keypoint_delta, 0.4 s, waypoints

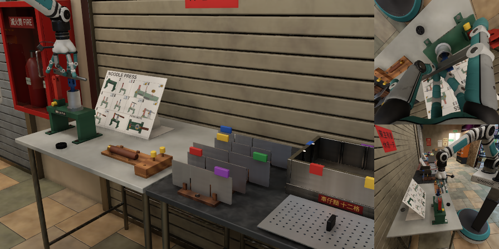R -545 300 1676, 0 100 0, 62 0 78, 4, tips 0 -10 146, 100 -33 140, 6 8 146, -6 8 146, -100 -32 140. Base. Camera 615, -1 31 95, 100 2 0

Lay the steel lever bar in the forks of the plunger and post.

R482489553496501497502501504t500523484i499500501m489482486r512481485l500500500 B500500500
